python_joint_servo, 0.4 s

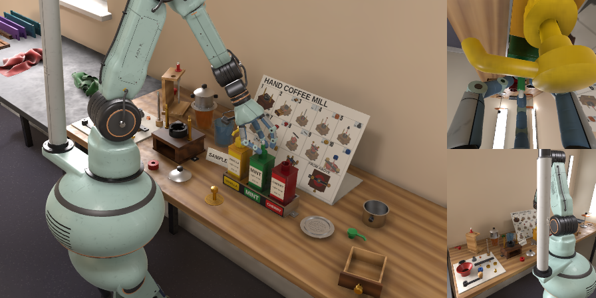R joints 18 13 134 -71 29 62, 347 -246 189, 11 -55 -83, 94 -20 26, 31, tips 0 -24 146, 21 12 147, -20 12 146. Torso joints 309. Base. Camera -754 -1075 1036, 63 57 -53, 68 -73 3
arm.servo_j([0.322, 0.219, 2.337, -1.245, 0.506, 1.085])
arm.gripper.move(0.031)
arm.move_thumb(0.000, -0.024, 0.146)
arm.move_index(0.021, 0.012, 0.147)
arm.move_middle(-0.020, 0.012, 0.146)
torso.move(0.309)
base.move(0.000, 0.000, 0.000)

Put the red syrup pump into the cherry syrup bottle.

arm.servo_j([0.309, 0.091, 2.295, -0.975, 0.583, 0.768])
arm.gripper.move(0.032)
arm.move_index(0.021, 0.013, 0.147)
